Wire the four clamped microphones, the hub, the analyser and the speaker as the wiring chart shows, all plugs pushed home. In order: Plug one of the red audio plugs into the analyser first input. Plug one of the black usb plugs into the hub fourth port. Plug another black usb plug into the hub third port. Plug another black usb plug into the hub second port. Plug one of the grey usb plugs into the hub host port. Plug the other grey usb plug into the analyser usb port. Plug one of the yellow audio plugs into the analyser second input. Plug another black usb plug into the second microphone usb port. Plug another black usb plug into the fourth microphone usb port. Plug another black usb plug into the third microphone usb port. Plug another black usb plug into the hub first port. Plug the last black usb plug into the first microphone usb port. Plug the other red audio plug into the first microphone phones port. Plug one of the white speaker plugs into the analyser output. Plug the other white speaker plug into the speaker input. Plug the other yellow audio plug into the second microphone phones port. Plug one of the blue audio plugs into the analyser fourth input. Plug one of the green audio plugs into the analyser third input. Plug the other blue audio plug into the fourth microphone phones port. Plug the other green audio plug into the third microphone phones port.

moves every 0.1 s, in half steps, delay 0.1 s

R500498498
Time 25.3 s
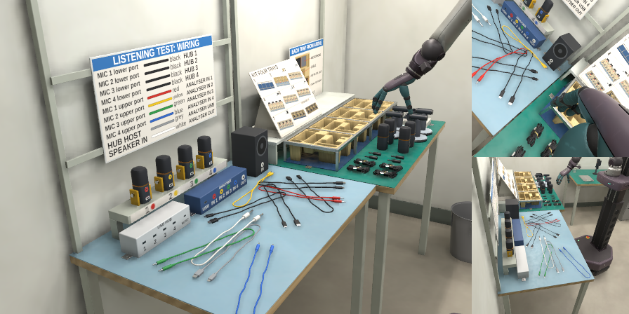C520 R633612654500600500404500528096t515488623i521606624m504606625r487607622l472604602e703487626

Rm500498500
Ri498500500m500481499r500489501l500498501
Ri496500500m500456485r500458494l502476507
Ri495500500m502446462r502437467l506446496
Rm502461457r503451448l507440468
Ri498500500m502484471l505464455
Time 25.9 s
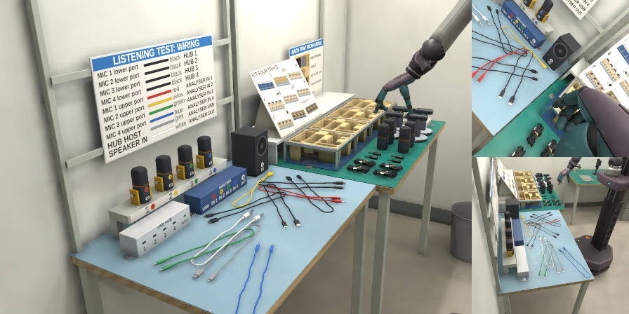C520 R632612654500600500404500528080t515488623i517606624m504559607r488560612l475574609e702487626

Rl501491466
Rm500499494l500501485
Rm500500495r500501495
R500504498l500500497
R500516498e502518500
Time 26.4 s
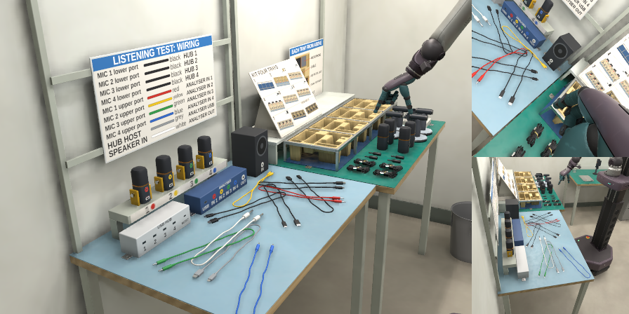C520 R632612654500600500404500528072t515488623i515606624m506543575r490540568l479539561e702487626

R502532498e502534500
R502550498e505552503
R502564498e512568513
R500564498e510568510
R500562500e507564507
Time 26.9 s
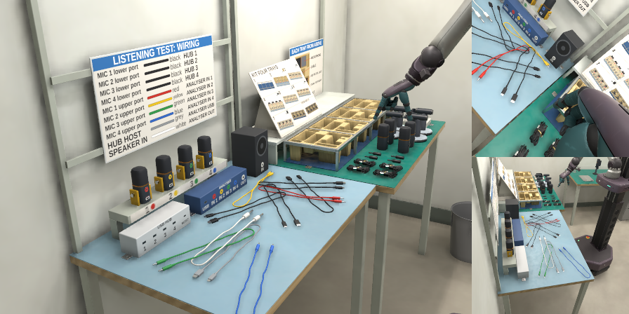C520 R633619654500600500404500527072t515488623i515606624m506543574r490540566l478539559e704494627

R500556498e502558500
R500556498e502558500
R500554498e500556498
R500554498e498556498
R500550498e493550493
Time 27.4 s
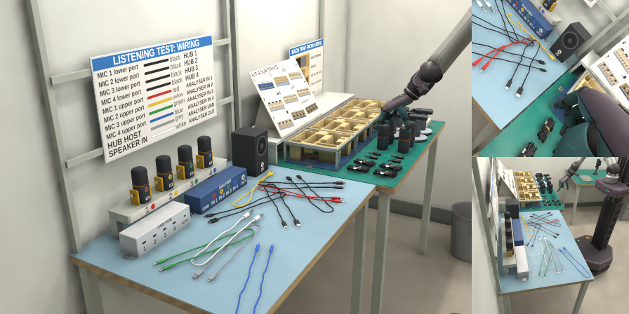C520 R633631654500600500404500527072t515488623i515606624m506543574r490540566l478539559e704507628

R500542498e485538485
hold
hold
hold
hold
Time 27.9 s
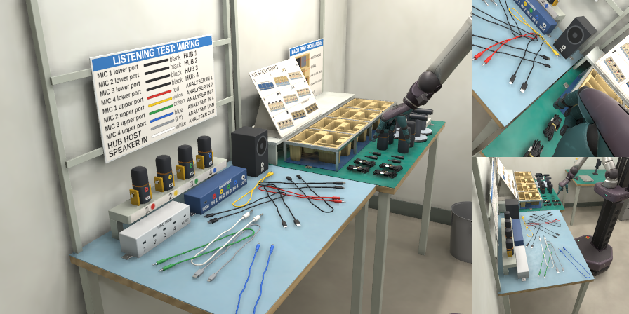C520 R632639654500600500404500528072t515488623i515606624m506543574r490540566l478539559e703513626

hold
B503502500
B508507500
B515514500
B522519500
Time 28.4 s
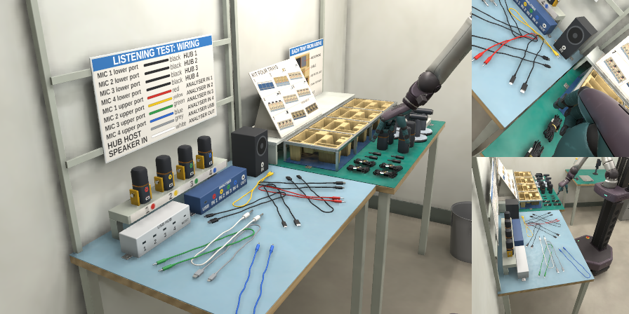C520 R631639653500600500404500528072t515488623i515606624m506543574r490540566l478539559e701514626

B528524501
B533529501
B538533500
B542536500
B546540501
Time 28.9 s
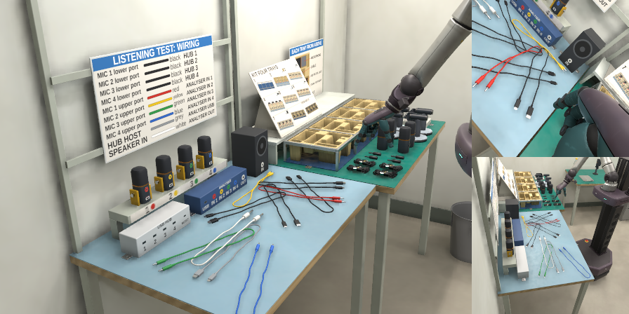C520 R612639644500600500404500527072t515488623i515606624m506543574r490540566l478539559e682514616

B549543501
B551544500
B552545500
B552546501
B552545501
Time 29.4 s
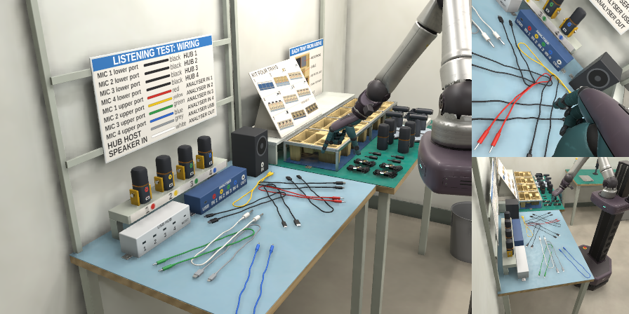C520 R576639627500600500404500527072t515488623i515606624m506543574r490540566l478539559e642514598

B551544501
B549543500
B546540500
B543537501
B539533501
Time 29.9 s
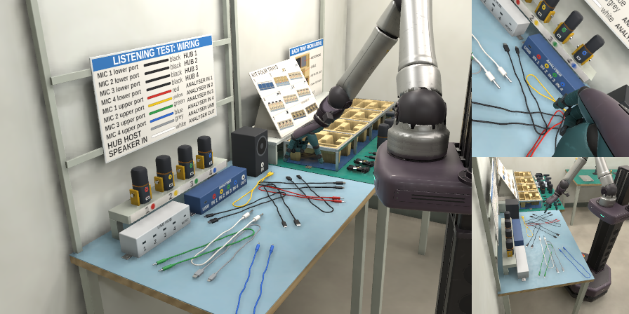C520 R543639611500600500404500527072t515488623i515606624m506543574r490540566l478539559e611514583

B534529500
B528525500
B522520500
B516514500
B510508500
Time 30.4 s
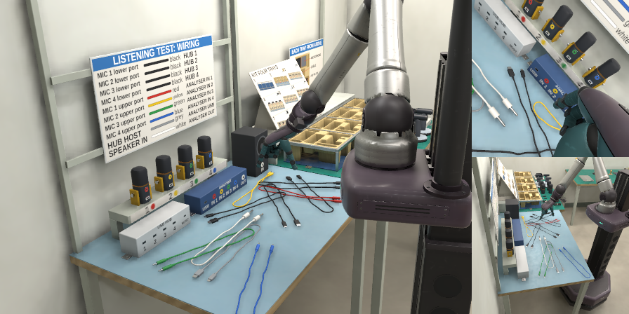C520 R524639602500600500404500527072t515488623i515606624m506543574r490540566l478539559e593514575

hold
hold
R504500501500498500500t500501500i500499500 B500500500
R515508507500492500500t500512502i500489502
R528518514498482502500t500514501i500487501
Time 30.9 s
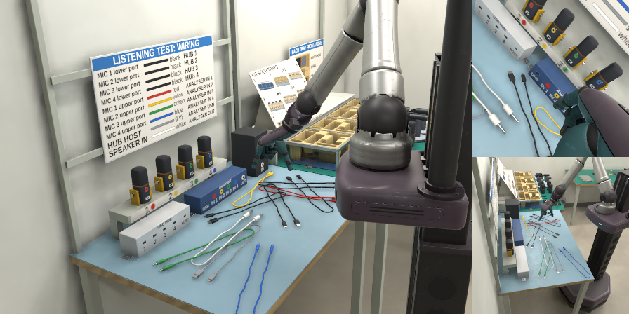C520 R522639602500600500404500527071t515488623i515605624m506543574r490540566l478539559e592514575

R550532525496470501500t500513499i500485496
R569542531494458501500t500510493i500488490
R586552538492448500500t500512485i500488483
R599562545490440500500t501510484i501490487
R608566549488436498500t501511489i501490493
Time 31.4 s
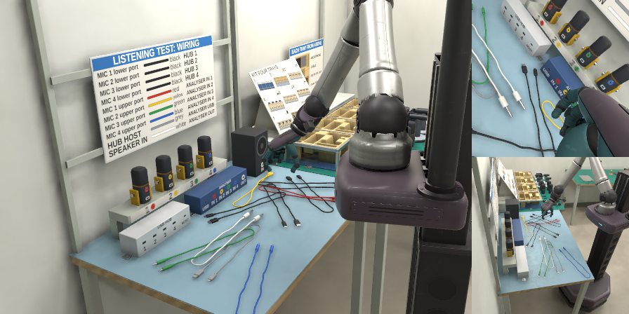C520 R531645607499600498400500505037t516510617i515581614m506543574r490540566l478539559e589517579

R612570550489434496500t501511496i501490499
R613570548489432496500t501507499i501495500
R611568547489432496500t500502499i500496500
R603564544489436494500
R593558542491442494500t499500500i500498500
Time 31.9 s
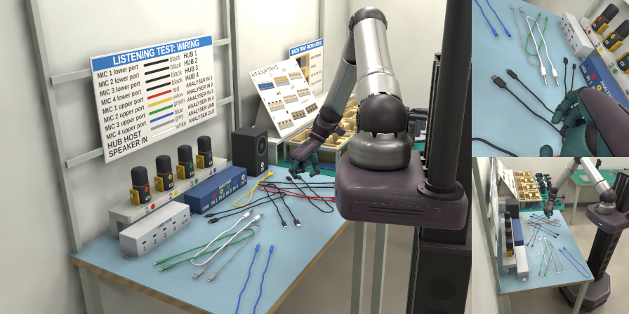C520 R553659617504599491408500460018t517523607i517569608m506543574r490540566l478539559e590534591

R581550535493450494500t500503500
R567542530495458495500t501504500
R552534523497468495500t500501499i500498499
R540524516497476495500t501504499i501494498m500500498r500501498l501501499
R525514509498484498500t500501500i500499500m500501500r500501500l501500500
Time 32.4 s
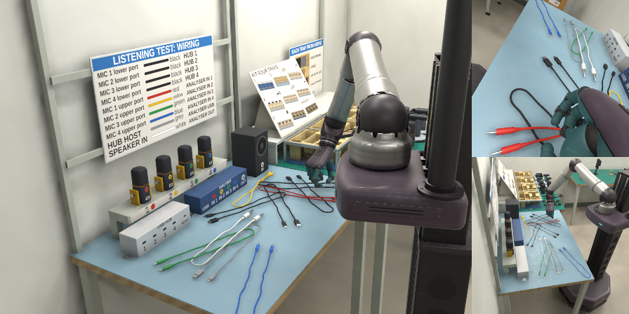C520 R569669624510599488427499432014t517526606i517567608m506543574r490540566l478539559e589550599

Rt501504499i501497499m500500499r500500499l500500499
Rt500500501i499503501m500500502r500500501l500500501
Rt500499501m500500501
R500500498
Ri500501500
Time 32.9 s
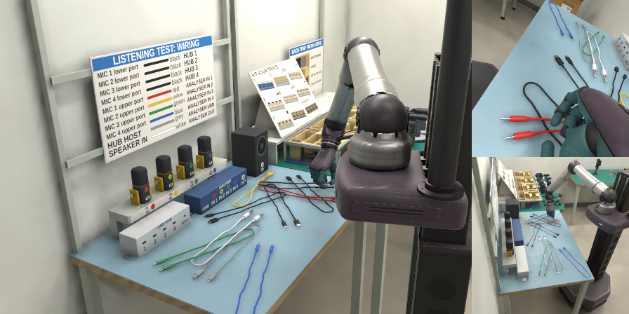C520 R573671626512598488432500427012t517528606i517566607m506543574r490540566l479539559e589553600

R505506495
R511516488500502498500
R518530481e502512502
R523540478
R521544480
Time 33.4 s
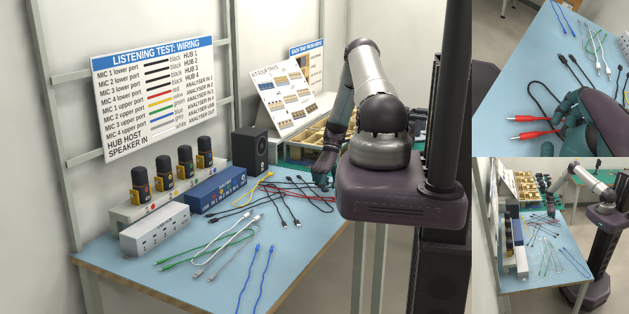C520 R574674624513598488431500427013t517527606i517567608m506544574r490541566l479539560e589554600

R515540485502502500500
R510530492
R505520495
hold
hold
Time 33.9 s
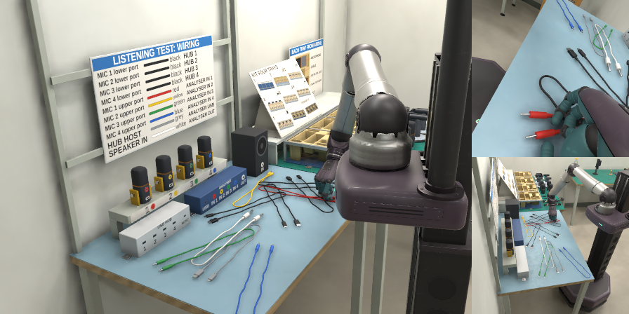C520 R577681622513598488431500428013t517527606i517567607m506544574r490541566l479539560e591558601

hold
Rt500505500i500495501
hold
hold
Ri501494500
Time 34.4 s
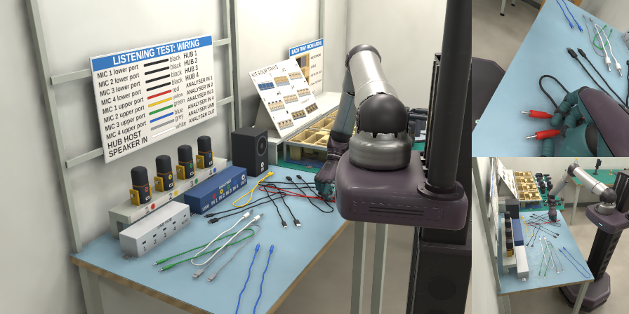C520 R576681622512599488431500428008t517531606i517565608m506544574r490541566l479539560e591559601

Rt500501500
Rt500501500i501494500
Rt500502500i500494500
Rt500503500
Rt500501500i500499499
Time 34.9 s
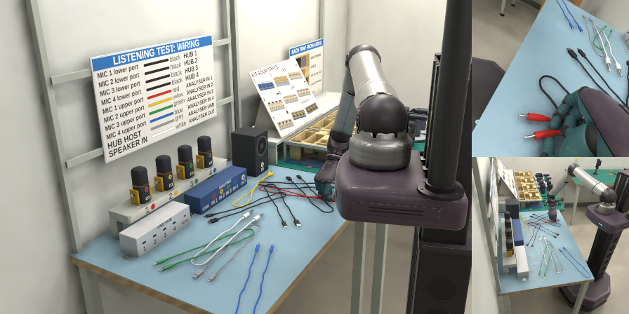C520 R576681622512599488431500428002t517534607i518559609m506544574r490541566l479539560e591559601

Rt501505497i501493496m500500499r500500499l500500499
Rt502511493i503487492m500500497r500500497l500500497
Rt502515491i503483490m500500497l501500497
Rt502514492m500500497r500500497
R502496498i502486492m500500497r500500497l501501498
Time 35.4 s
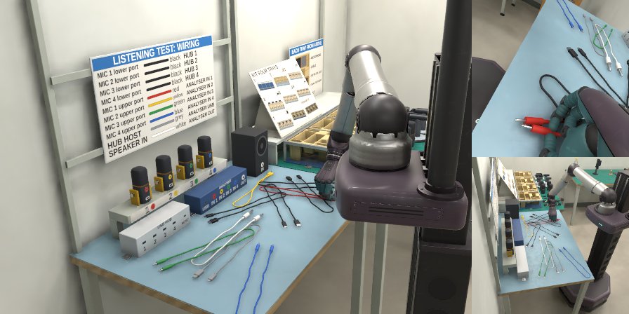C520 R577681622513599488431500428000t518538605i520555606m506544571r490540563l479539557e591559601

R502492498t502514492m500500497l500500498
R502482498t502515491i502485491m500500497r500500497l500500498
R500472498t501514492i502486492m500500497l500500498
R498458498t501509495i502490495m500500497r500500497l500501498
R498450498t501506497i501493497m500500497l500501498
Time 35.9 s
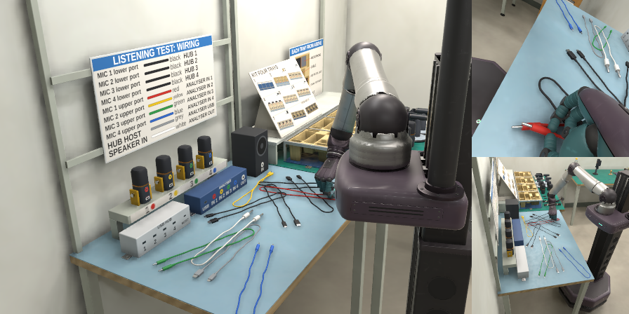C520 R577678622513599488431501428000t517538605i519553606m506544566r491540559l479540554e591557601

R500458498t501507497r499501498l500501498
R500476498i501493497m500501498
Rr500501499l500501499
hold
Rt502508496r500501499
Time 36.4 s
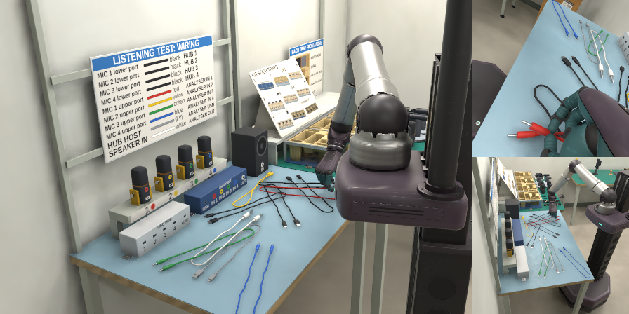C520 R577672622513599489431501428000t517538606i519553607m506545563r490541557l478542551e591551599

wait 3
R500498498
hold
hold
R485486495500510500500
R467472493500520500500
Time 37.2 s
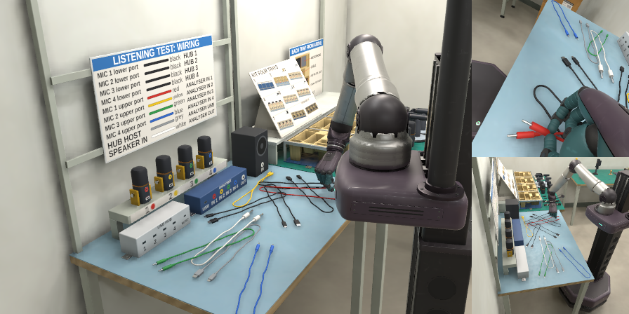C520 R577672622513599489431501428000t517538606i519553607m506545563r490542556l478542551e591551599

R443456490500534500500
R425444489500546500500
R407430485500558500500
R395422484500566500500
R393424482500570500500
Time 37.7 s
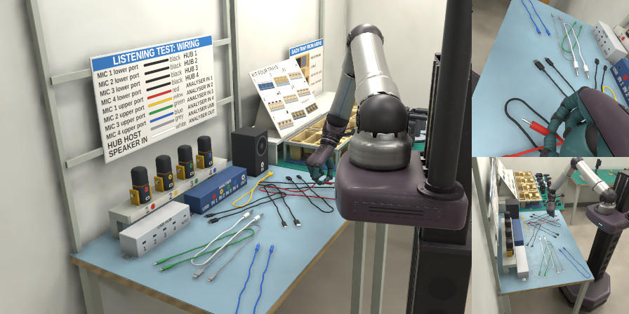C520 R565664620510598486416501446000t517538606i519553607m506545563r490542556l478542551e590542596

R397432483498572502500t501510495i502491495r500501500e482424458
R408450481498572502500t501512494i502489494
R416466483498572502500t501511494i502490494r500501499
R426482483500574502500t502512493i502489493
R434492482500574502500t502514492i502488492
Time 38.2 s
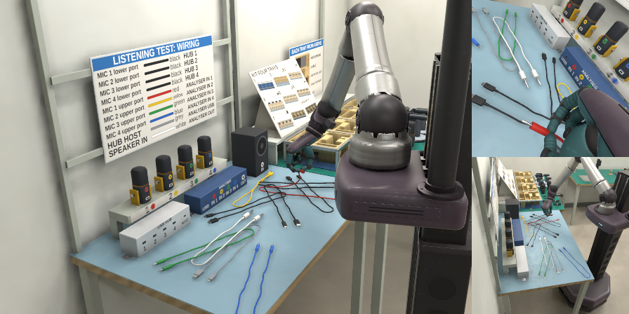C520 R545652617502598482400501493000t517538606i520553608m506545563r490543556l478542551e587527588

R442502482500574502500t503515491i503486491
R447508481498570502500t503517489i503485489
R459510483498560500500t503518489i503484489
R468510485498548500500
R476512487498538500500t503516490i503485490
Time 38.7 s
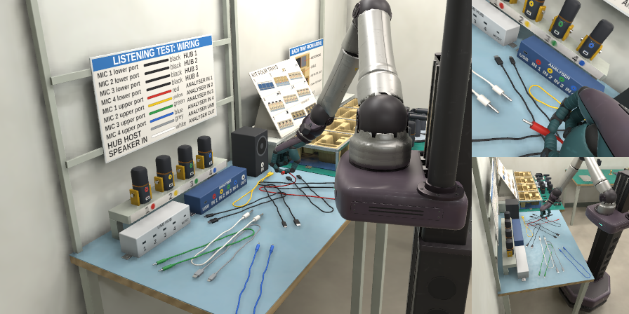C520 R532652614492598482409500541000t517538606i519552607m506545563r490543556l478542551e592525585

R479516485498532500500t503511494i502488493
R477514483498534500500t502507496i501492495m500501499e689662516
R476508487498538502500t502504498i501495497m500500501r500500501e695704507
R474500497502546502500m500500503r500499502l500499502e653706499
R467502499504554503500t502506498m500499503e583674503
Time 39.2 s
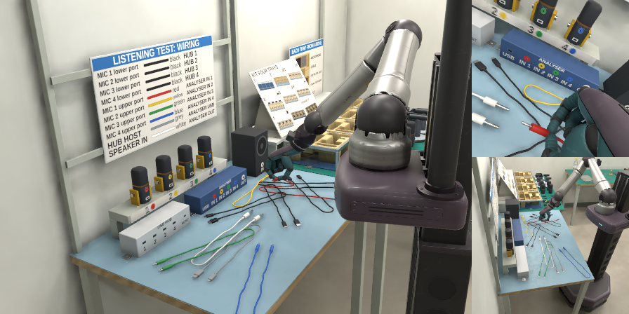C520 R527656610488598482422502563000t516538606i519552608m506545562r490543556l478542551e619546588

R460510496504562503500t502506497i501494496e521642515
R453516490504568503500t502507497i501493496r500500501l501500501e485630525
R449518488504572503500t502508496i501492495m500500501e459624532
R448520483502574502500e433616537
R449522481502574502500t502509495i501491494e410606539
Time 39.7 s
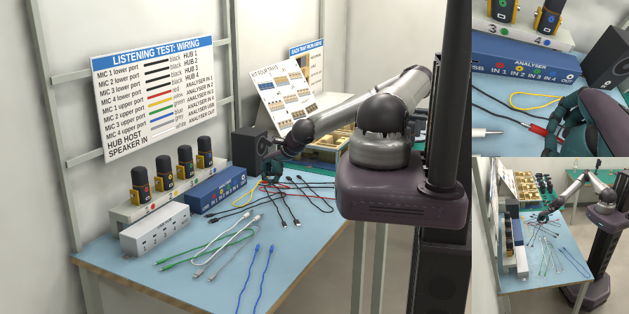C520 R518659609480598491459500591000t516538606i520553608m506544566r490542558l479541553e624581593

R447524479502574502500m500500501r500500501e394598537
R447524479502574502500t503510495i502490494e381590533
R448526477502574502500i502490493e370584526
R448526477502574500500t503511494i503489493e363576519
R450526477502570500500e366574507
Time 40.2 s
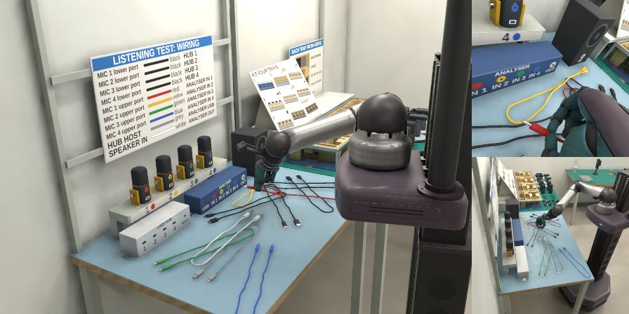C520 R507663607475597502510500599000t516539606i519553608m506544567r490542559l479541553e601599599

R452524478502566500500t503512493i503488492m500500499r499500499e372566498
R455522479502560500500e386558491
R463518482502552500500t503513492i503487491m500500499l500500499e400540490
R470514486502544500500t503512493i503488492m500501498r500501498l500501498e416518493
R478510489502534500500t502508496i502491495m500501497e433502496
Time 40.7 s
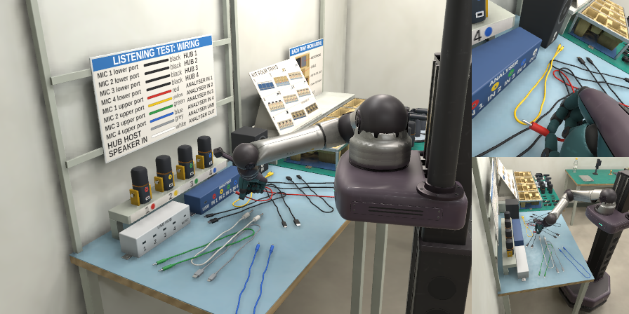C520 R499667604478597513548500588000t516539606i519553608m506544566r490542559l479541553e583609598

R483506492502524500500r500501498e451498498
Rl500500499e471496500
hold
hold
hold
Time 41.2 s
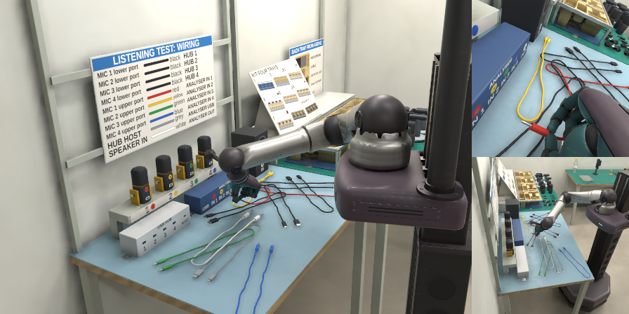C520 R495669603480596517562499578000t516539606i519552609m506545563r490543556l478542551e573609597

hold
R498496500493500493500e483480505
R495494503487502483500e465460509
R486494507479504473500e440436512
R478496516474506468500e423426509
R467504524474506468500e412430500
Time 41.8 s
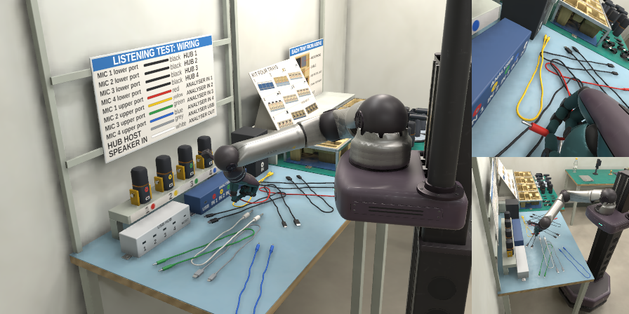C520 R495669603487598512563499578000t516539606i519552609m506545563r490543556l478542551e569604599

R457512530477506475500i502491494e410448490
R457518528485504483500e423460486
R463516523t503511494i503490493e442476486
R477512514t503512493i503488492
Rt502509495i502491494
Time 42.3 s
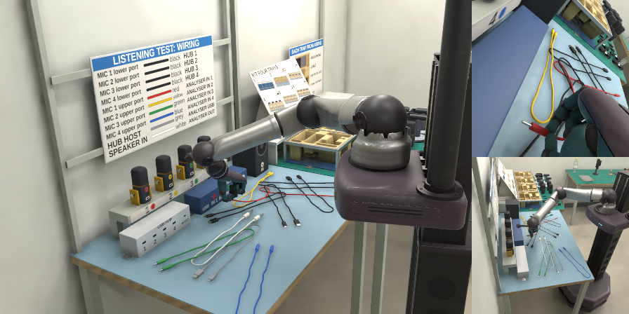C520 R488672608504600498565498576000t516539606i519553609m506545563r490543556l478542551e553594597

hold
hold
hold
R500498500497500505500
R497498504491502512500
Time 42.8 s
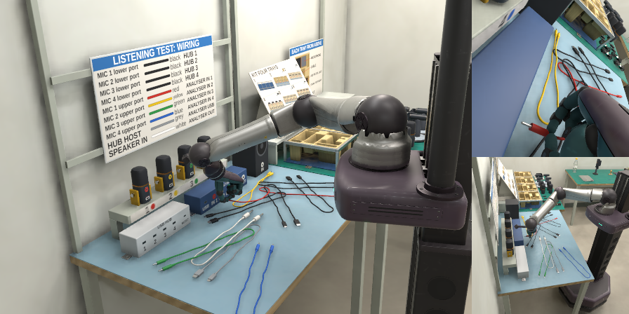C520 R486672609505600498565498576000t516539606i519553609m506545563r490543556l478542551e551593597

R495496505489502514500
R493498507
R491498506495500505500
R491498504
R491498504
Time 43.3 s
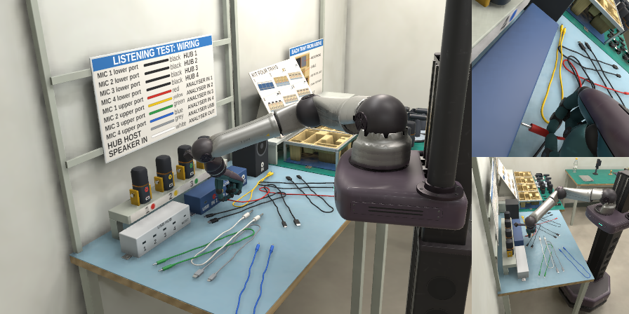C520 R485672610498600493566507575000t516539606i519553609m506545563r490543556l478542551e554594598

R493498505
R493498505
R493498505
R493498505t503511495i502489493
R500498498t504513493i502487491
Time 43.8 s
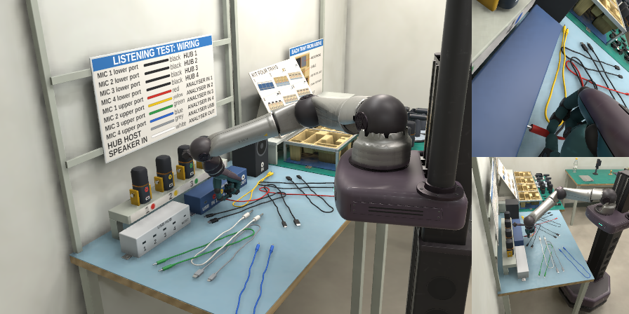C520 R483672611498600492566507575000t515539606i519553609m506545563r490543556l478542551e552594597

Ri503487491
R503498496
hold
R502498498
hold
